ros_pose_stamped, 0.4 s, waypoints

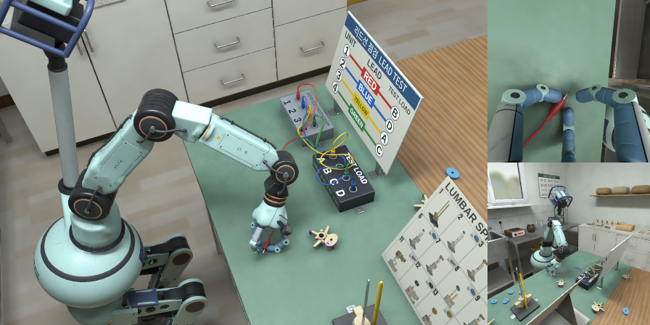R 375 -299 8, -42 -31 -85, -86 45 26, 25, tips 0 -20 133, 18 10 133, -18 10 133. Base. Camera 178 -1123 1322, 15 65 -74, 94 -32 -10
pose: {position: {x: 0.3754, y: -0.2987, z: 0.0084}, orientation: {x: 0.524, y: -0.808, z: 0.016, w: 0.269}}
gripper: {position: 0.0249}
thumb: {thumb_x: 0.0000, thumb_y: -0.0204, thumb_z: 0.1327}
index: {index_x: 0.0178, index_y: 0.0100, index_z: 0.1326}
middle: {middle_x: -0.0179, middle_y: 0.0101, middle_z: 0.1325}
base: {forward: 0.0000, left: 0.0000, turn_left: 0.000}

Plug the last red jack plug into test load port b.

pose: {position: {x: 0.3731, y: -0.2855, z: 0.0082}, orientation: {x: 0.521, y: -0.810, z: 0.016, w: 0.269}}
thumb: {thumb_x: 0.0000, thumb_y: -0.0211, thumb_z: 0.1326}
index: {index_x: 0.0185, index_y: 0.0105, index_z: 0.1324}
middle: {middle_x: -0.0178, middle_y: 0.0100, middle_z: 0.1326}
